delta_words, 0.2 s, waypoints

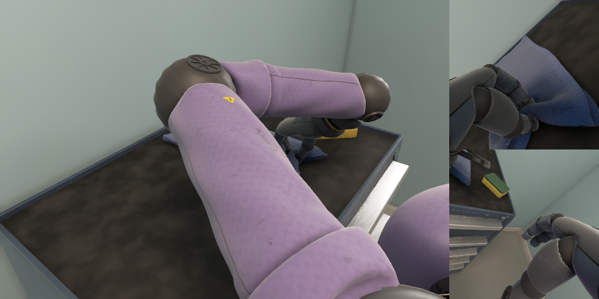R 442 246 426, 0 100 0, -11 0 99, 83, tips 17 -11 104, 26 92 107, 7 92 107. L 121 388 589, -11 99 9, 81 14 -57, 3, tips 17 -27 107, 26 -46 107, 7 -46 107. Camera 407, -1 53 85, 100 2 0

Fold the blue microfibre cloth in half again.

R right 0 tipaway 0 L left 21 up 40 away 15 tipaway 0 close 3t501481494i500510495m500506497
